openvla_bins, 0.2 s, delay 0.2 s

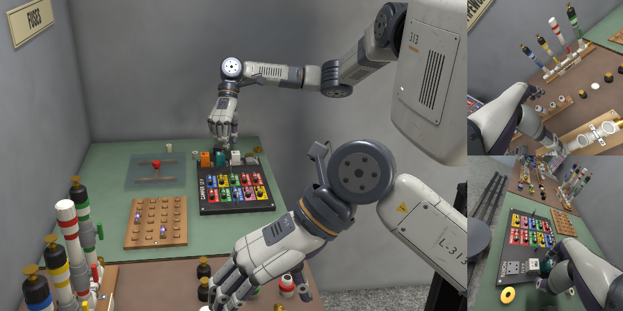R -9 -37 1287, 13 91 40, -39 42 -82, 23, tips 15 20 125, 15 73 126, 6 44 74, -10 40 66, -21 39 59. L 38 189 564, 0 89 45, 99 -5 10, 96, tips 15 12 123, 21 -106 124, 4 -106 125, -13 -107 122, -28 -104 102. Base. Camera 629, 0 -89 -46

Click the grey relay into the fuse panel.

124 125 133 129 174 153 61 128 128 128 128 128 128 128 128 128 128 128 128 128 128 128 128 128 128 128 128 128 255 128 128 128 128 128 128 128 128 128 128 128 128 128 128 128 128 128 128
